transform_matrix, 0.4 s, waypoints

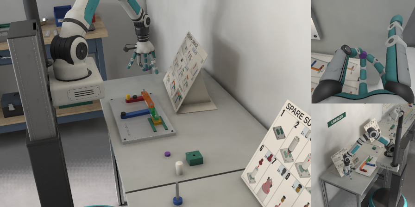R 450 409 93, 0 -1 -100, 79 62 0, 17, tips 0 -17 146, 95 -31 143, 10 13 146, -10 13 146, -94 -31 143. Base. Camera 19 -1519 803, 21 88 -42, 96 -27 -7
matrix: -0.616 0.788 0.005 0.450 0.788 0.616 -0.005 0.409 -0.007 0.000 -1.000 0.093; gripper: 0.017; thumb: 0.000 -0.017 0.146; index: 0.095 -0.031 0.143; middle: 0.010 0.013 0.146; ring: -0.010 0.013 0.146; little: -0.094 -0.031 0.143
base: 0.000 0.000 0.000

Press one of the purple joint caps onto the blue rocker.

matrix: -0.419 0.908 0.002 0.430 0.908 0.419 -0.013 0.307 -0.013 -0.004 -1.000 0.093; gripper: 0.002; thumb: 0.000 -0.007 0.140; index: 0.100 -0.033 0.140; middle: 0.005 0.007 0.142; ring: -0.005 0.006 0.142; little: -0.090 -0.029 0.145
